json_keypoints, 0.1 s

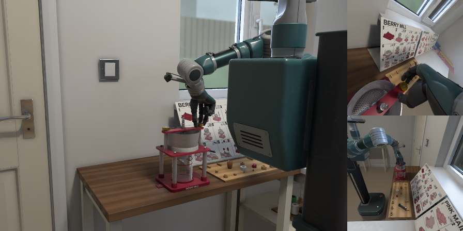R 492 -73 224, 0 0 -100, 46 -89 0, 32, tips 15 24 124, 24 71 126, 6 71 125, -10 41 62, -21 39 57. Base. Camera -409 549 445, 86 -49 -18, -49 -87 2
{"arm": {"points": [492.4, -73.3, 344.4, 480.3, -49.8, 224.5, 504.4, -96.2, 224.4], "thumb": [14.9, 23.7, 124.1], "index": [24.2, 70.6, 125.6], "middle": [6.4, 71.2, 125.5], "ring": [-9.8, 41.0, 62.5], "little": [-21.3, 39.3, 57.1]}, "base": [0.0, 0.0, 0.000]}

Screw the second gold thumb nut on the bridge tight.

{"arm": {"points": [492.3, -74.3, 344.2, 471.8, -57.1, 224.4, 512.6, -90.1, 224.1], "thumb": [15.1, 23.8, 124.1], "middle": [6.5, 71.0, 125.5], "ring": [-9.8, 41.6, 64.2], "little": [-21.4, 39.3, 59.0]}, "base": [0.0, -0.1, 0.000]}
